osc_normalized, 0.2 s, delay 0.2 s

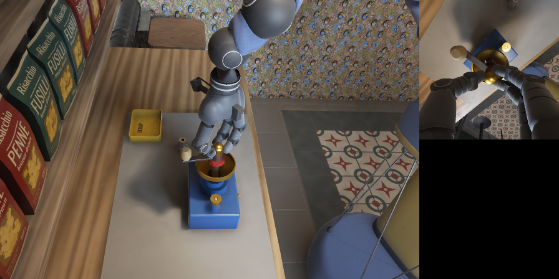R 796 -155 239, 0 0 -100, -92 -40 0, 13, tips 0 -18 174, 15 16 175, -15 19 176. Camera 1049 344 843, -29 -63 -72, -93 36 7

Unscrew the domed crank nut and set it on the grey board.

[-0.005, 0.000, 0.001, -0.005, -0.008, 0.575, 1.00, 0.000, 0.000, 0.000, 0.000, 0.000, 0.000, 0.000, 0.000, 0.000]
